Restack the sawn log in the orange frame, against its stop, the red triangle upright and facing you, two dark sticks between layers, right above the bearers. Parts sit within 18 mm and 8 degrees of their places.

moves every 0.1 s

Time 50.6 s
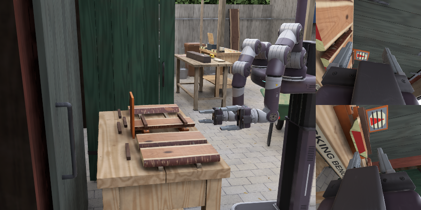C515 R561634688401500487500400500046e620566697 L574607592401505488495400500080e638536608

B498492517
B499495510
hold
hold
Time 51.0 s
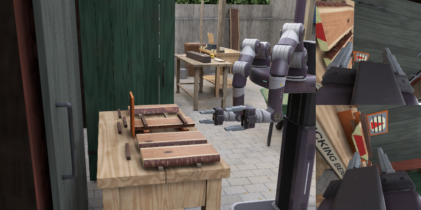C515 R562634686401500484500400500046e620566697 L578607591401505484495400499080e642536609

hold
L501510502
L501524504
L500539505
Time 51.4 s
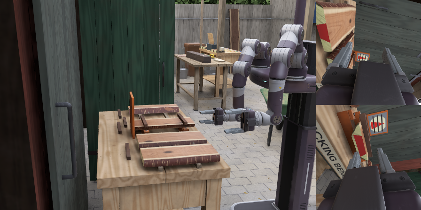C515 R562634686401500484500400500046e620566697 L577612591401505485495400499080e641541608

L499548504500499500500
L495549501
L490545499
L486533497500499499500
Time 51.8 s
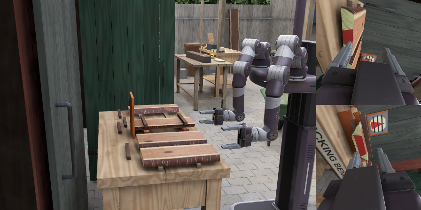C515 R562634686401500484500400500046e620566697 L575632591401504484496400499080e639561609

L485520497
L490508498
L497502500
hold
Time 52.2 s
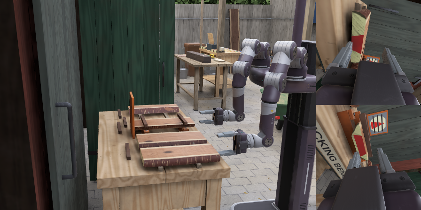C515 R561634686401500484500400500046e620566697 L570638590402505483495400499080e637567610

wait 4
L501498501
hold
hold
hold
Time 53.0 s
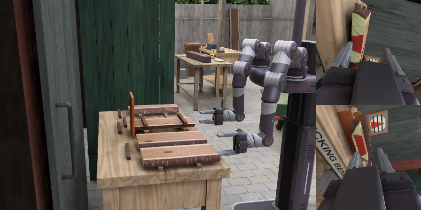C515 R562634686401500484500400500046e620566697 L570637590402505483495400499080e637567610

L496503500
L490507499
L488508499
L489506499
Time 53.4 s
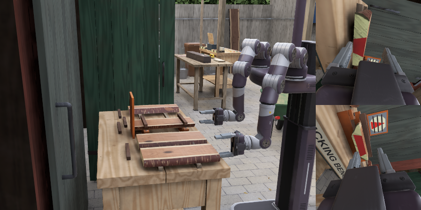C515 R562634686401500484500400500046e620566697 L567640589402505483495400499080e635570611

L482502498500500501500
L475500497500500502500
L469499496500500503500
L471499496500500503500
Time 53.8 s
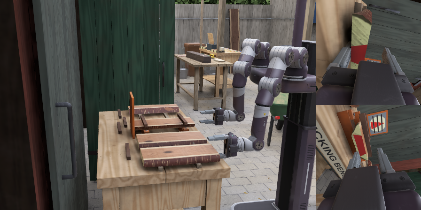C515 R562634687401500484500400500046e620566697 L557640587401503483497400500080e631574613

L477499498
L486500499500500501500
L492500500
L497500500500500500460
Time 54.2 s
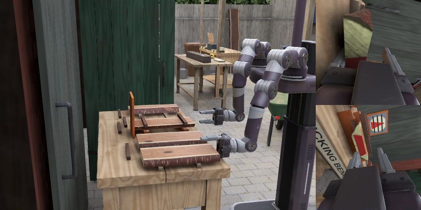C515 R562634686401500484500400500046e620566697 L550640586401501484499400500080e629577615

L499499501500500500460
L500498501500500501460
L500494500499500501460
L501494501499500500463
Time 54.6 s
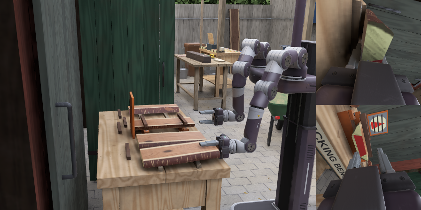C515 R561635686401500484500400500046e620566697 L550642586401502484498400500036e629577615

L501491501499500502500
L501493501
hold
hold
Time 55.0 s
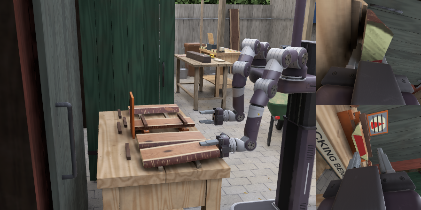C515 R561634686401500484500400500046e620566697 L550641586401504484496400500036e628575615

hold
hold
R502498511501501498500 L501483501
R504497522503503496500 L501470501
R505496535504504494500 L501455501499500503500
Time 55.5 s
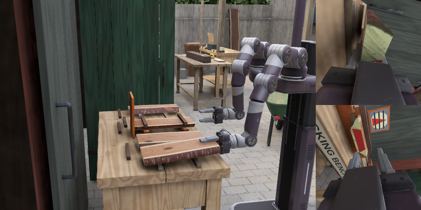C515 R562634692401504486496400497046e619564698 L550635586402507484493400499035e628569614

R506495543506505493500 L502445503500499501500
R506495549507507491500 L504436508501494497500
R507495553507508488500 L506432515501490493500
R508495555506508486500 L509434527503489488500
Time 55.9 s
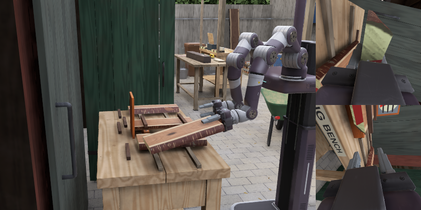C515 R564633709402518495483402490046e613555704 L552615589406521475480402495035e626537618

R508495554506508486490 L510436536505490485500
R508496554505508485500 L511438543506493484500
R508497554504509483500 L510439547507498483500
R509496554503509482500 L511441550508504482500
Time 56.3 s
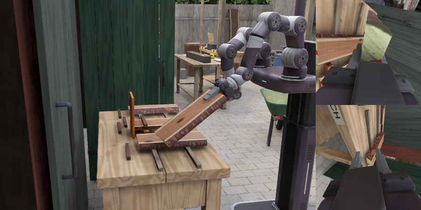C515 R567631731408539507460409486036e604543717 L558592605421553468451415480034e634500637

R509496552502509482500 L511443550507508482500
R508496543501508484500 L510453541505508484500
R507497534500507487500 L508462532504506487500
R506498529499506488500 L507468526504505488500
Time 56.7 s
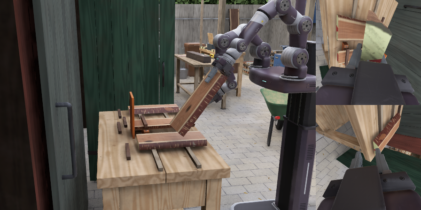C515 R571630751423561518437423491036e598530735 L563572624443580484423440478034e647481647

R506497532498507488500 L508469523503506487500
R508497541497509485500 L511467520503506484500
R510496549495510482500 L512467517502510481500
R511495551493510481500 L510473511497518482500
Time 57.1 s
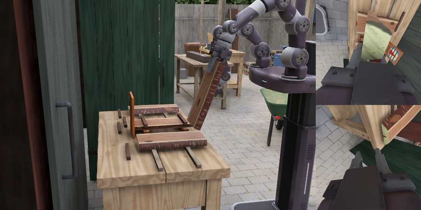C515 R574629768441578522421439504036e598518754 L568560631470595494406470486034e648476649

R511495550491511482500 L506482505493531486500
R511495549491512483500 L503488501491545490500
R511494548491512484500 L503492500491553494500
R511493549491513484500 L503493498490556497500
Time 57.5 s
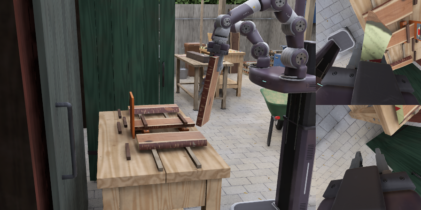C515 R579627789465592518411461525036e605506774 L569558632483598497415487551034e643476648

R511493549491514485500 L502494499489556499500
R510493549491514486500 L502495500489556499500
R509493549492514487500 L502496501490557499500
R508493548492513488500 L502496501490556498500
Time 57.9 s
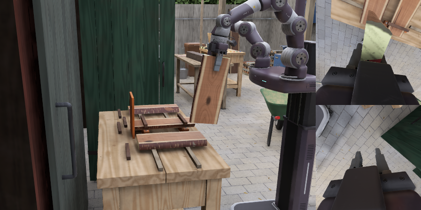C515 R583624809487599510413483546036e611502786 L569557632483599497481499598034e643476648

R509493548492512490500 L502496499490557499500
R507493541494510492500 L502496499489556499500
R506494534495508494500 L502495500490557499500
R505495526497506495500 L502496499489556500500
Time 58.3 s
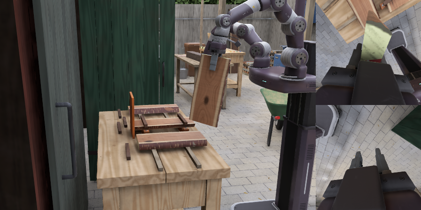C515 R586622824497600502418497557036e614506796 L569557632484599496551512585034e642476648

R503497518498504497500 L501497499489554503500
R502498508 L500499498488548506500
L500502498487537510500
L499507498490522516500
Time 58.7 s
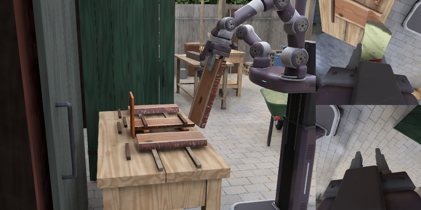C515 R587622829500600500420500560036e615507799 L567560632469595493591532526034e647475649

R501499499 L498513497491510521500
L496520497492502524500
L494529499493500527500
L492537502494500529500
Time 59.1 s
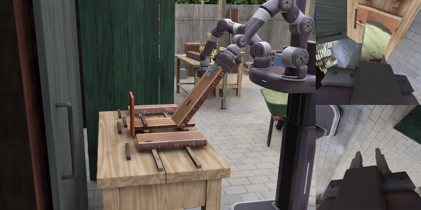C515 R587622829500600500420500560036e615507799 L564571632435575486573566515034e651478650

L489545508493499532500
L487548517492498534500
L486549531492500534500
L486548540493501532500
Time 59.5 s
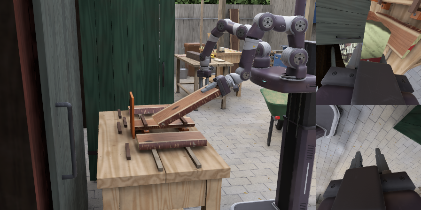C515 R586622828500600501420500560036e615507799 L557593641410539479538592508035e633500653

Re500501500 L486545547494502529500e427592538
L487542553494503528500
L485541559494503526500
L488536561496504523500
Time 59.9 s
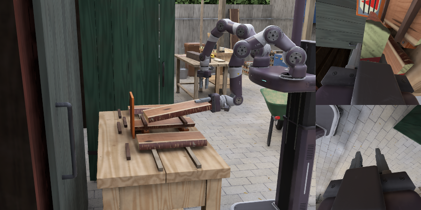C515 R586622829500600500420500560036e615508799 L550612662403507479507600500036e613535671

L488521556498504517500
L491512549499505512500
L493503539499504508500
L495498526
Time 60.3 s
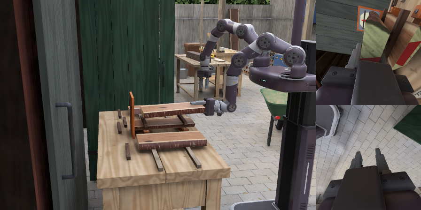C515 R587622829500600500420500560036e615507799 L546618681401498484498600498036e616551685

L496495515
L499495506
hold
hold
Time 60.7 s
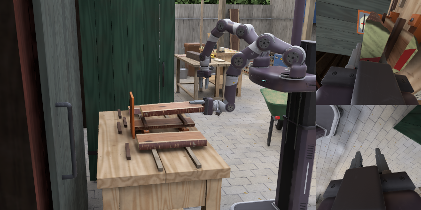C515 R586622829500600500420500560036e615507799 L546618684401498484498600499036e616552687

L501494499500500507500
L501494500499500508500
L501495500499500508500
hold
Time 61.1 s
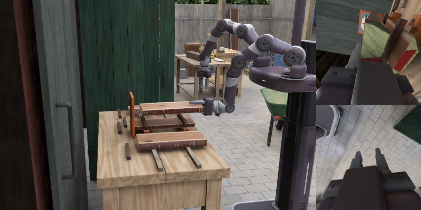C515 R586622829500600500420500560036e615507799 L546618684401494484494600499036e617553687

hold
L501494499499500506500
L501494499499500507500
R502498498
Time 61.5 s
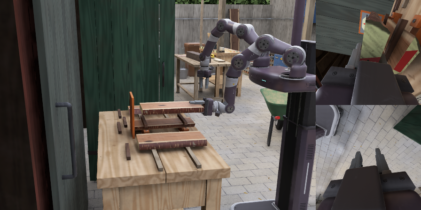C515 R586622829500600500420500560036e615507799 L545618684402493484493600499036e616554687

hold
R502498498
R502498499 L502495499
hold
L501496499
L499502498499500505500
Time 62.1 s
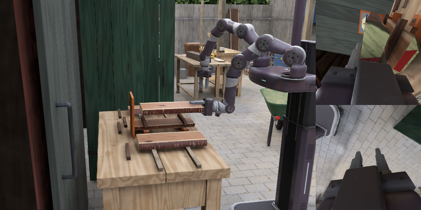C515 R586621828500600500420500560036e615507798 L545618684402493484494600499036e616554687

L497509496499500504500
L497516495500500502500
L498518496500500501500
L501516498500500502500
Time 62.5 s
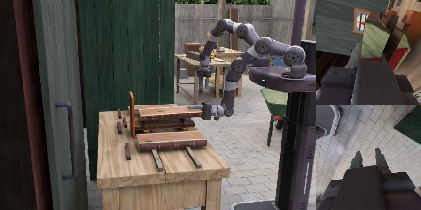C515 R586621828500600500420500560036e615507798 L544625682401497484497600499036e616560686

L502511499500500503500
L503507500
L502503500501501497511
L502500500
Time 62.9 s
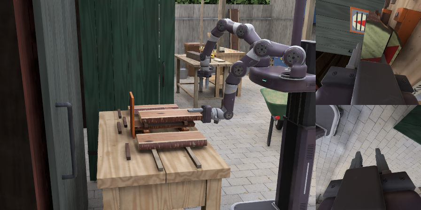C515 R587621828500600500420500560036e615507798 L544629682401498484498600499035e616562685

L502499499
hold
L501499498
hold
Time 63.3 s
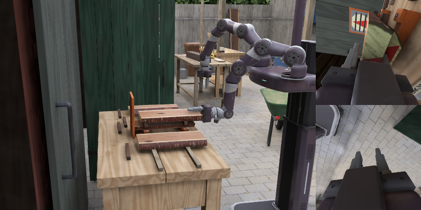C515 R587622828500600500420500560036e615507798 L544629683401500485500600500046e616562685

L502499499
hold
hold
L501499498
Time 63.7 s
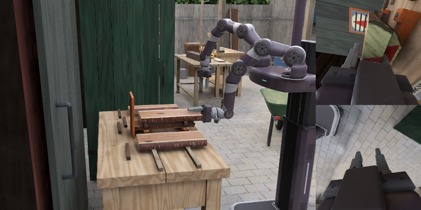C515 R587621828500600500420500560036e615507798 L544629683401500485500600500046e616562685

hold
L502499498
hold
hold
hold
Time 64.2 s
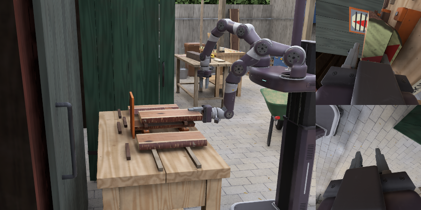C515 R587621828500600500420500560036e615507798 L544629682401500485500600500046e616562685

L516498501500499500500
L530498504
L538499506
L536499506
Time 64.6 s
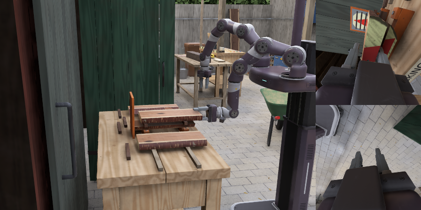C515 R587621828500600500420500560036e615507798 L553629684401500484500600500046e619560689

L527499503499499500500
L515497501
L507488501
L502479501
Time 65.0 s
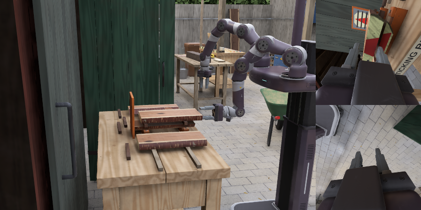C515 R587621828500600500420500560036e615507798 L561627685401500483501600499046e623558693

L496483499
L489492497
L481498495
L477499494
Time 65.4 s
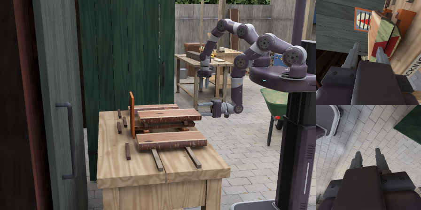C515 R587621828500600500420500560036e615507798 L558623685401500483501600499046e620554691

L479499495
L486499496
L493499497
hold
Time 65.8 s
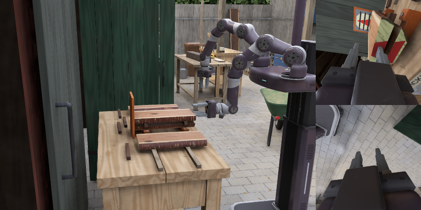C515 R587621828500600500420500560036e615507798 L550623683401500483500600499046e618555688

hold
hold
L511493502
L521485505
